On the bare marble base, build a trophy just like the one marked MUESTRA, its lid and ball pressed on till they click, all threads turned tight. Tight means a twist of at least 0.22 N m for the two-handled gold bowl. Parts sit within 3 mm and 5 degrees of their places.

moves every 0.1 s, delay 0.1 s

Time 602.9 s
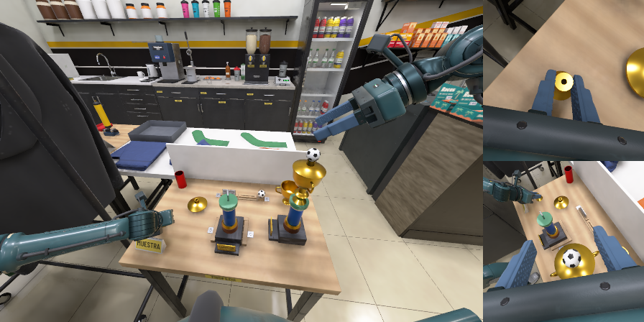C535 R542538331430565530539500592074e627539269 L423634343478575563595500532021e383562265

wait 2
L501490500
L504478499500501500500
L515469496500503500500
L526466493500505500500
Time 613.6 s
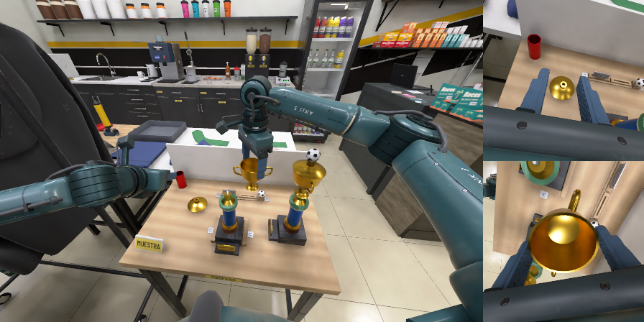C535 R507574341501600501459500591079e575535314 L442579342508556582599501490037e375544257

R478478482500504501500e485478499
R486485489499497501500
R494493496
hold
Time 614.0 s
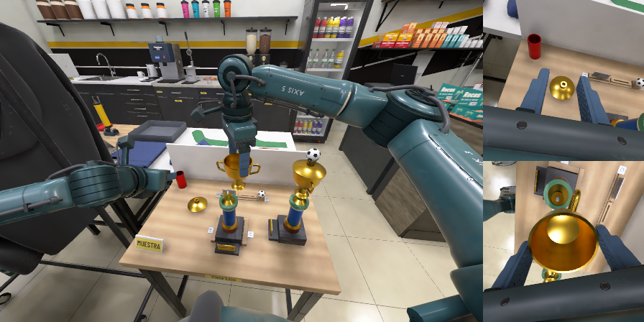C535 R497565333501600501465500594079e568525314 L442579342508556582599501490037e375544257

R500500500
hold
R498500499
R491500497
R484501494500501500500
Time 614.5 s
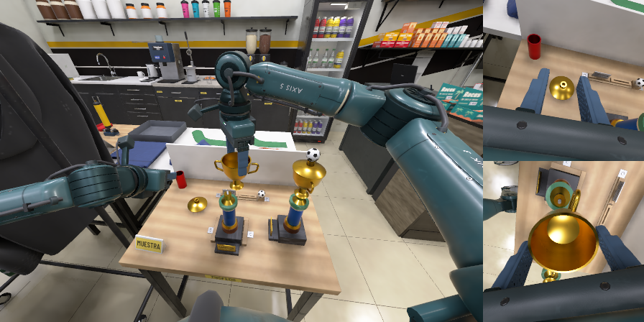C535 R496564333501600500464500593079e566525314 L442579342508556582599501490037e375544257

R483503494
R487504495501501500500
R493505498
R497506499
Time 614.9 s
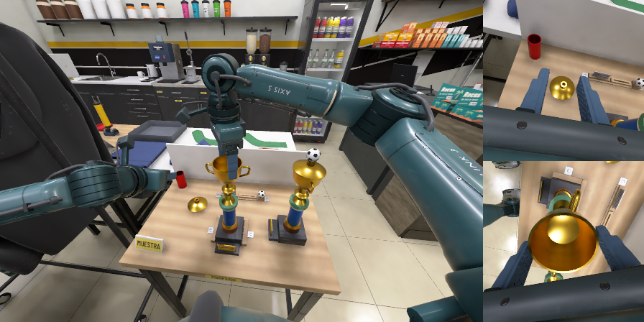C535 R491566331501600501465500594079e562525315 L442579342508556582599501490037e375544257

R500506500
R500506500
R500506500
R500505500
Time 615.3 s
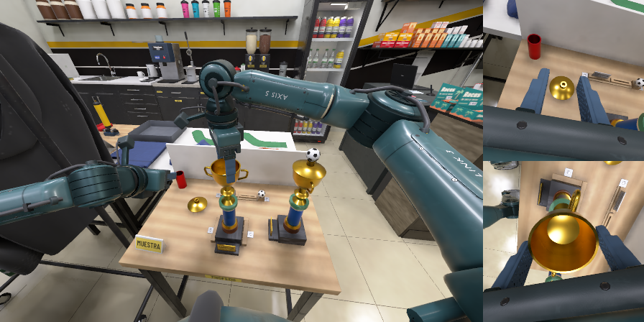C535 R490568330501600501465500594079e562526315 L442579342508556582599501490037e375544257

hold
hold
hold
R499501501499524500500
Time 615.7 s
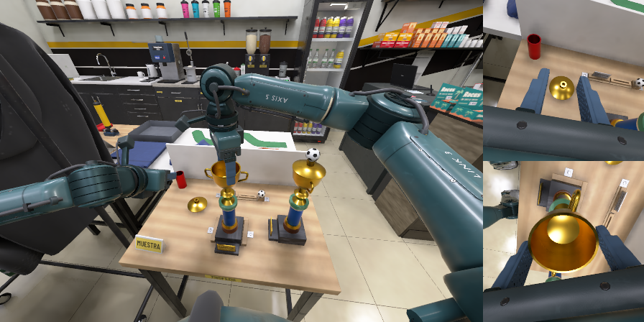C535 R490569330501600501465499594079e562527315 L442579342508556582599501490037e375544257

R500501501499548500500
R500501500500558500500
R500501500500559500500
R500501501500559500500
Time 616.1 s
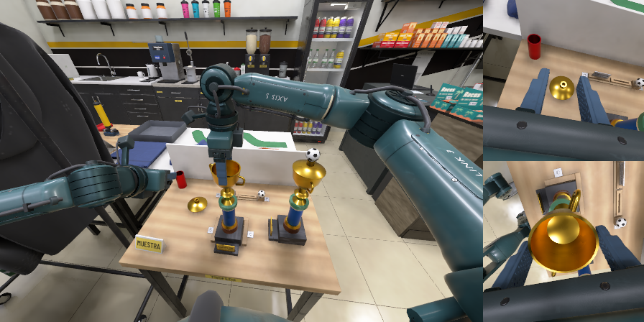C535 R490569330501600501519499598079e562526315 L442579342508556582599501490037e375544257

R501501501500559500500
R501501501500559500500
R501501501500559501500
R501501501500559501500e503490497
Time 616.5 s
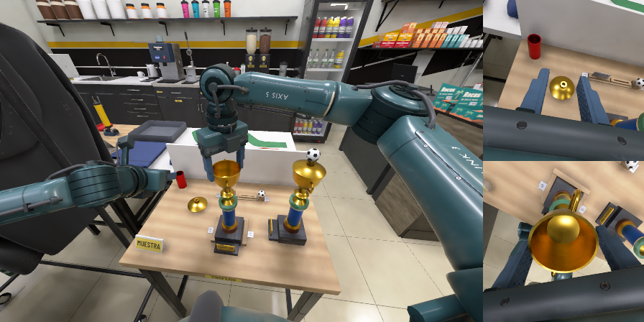C535 R490569330501600501586499550079e563524314 L442579342508556582599501490037e375544257

R501501500500559501500
R501501500500559501500
R500501501500559501500
R500501500500559500500
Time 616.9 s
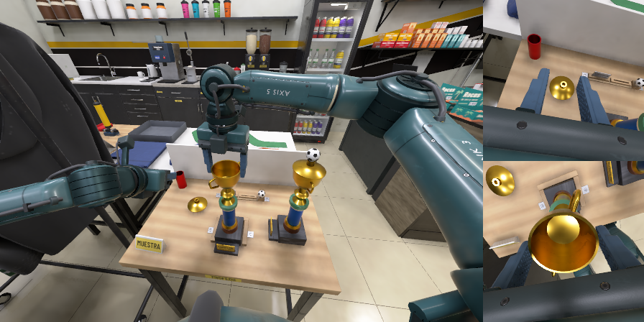C535 R490569330501600500595499468079e563520313 L442579342508556582599501490037e375544257

R500501500500559500500
R500501500500559500500
R501501500501555500500
R501501500501536500500
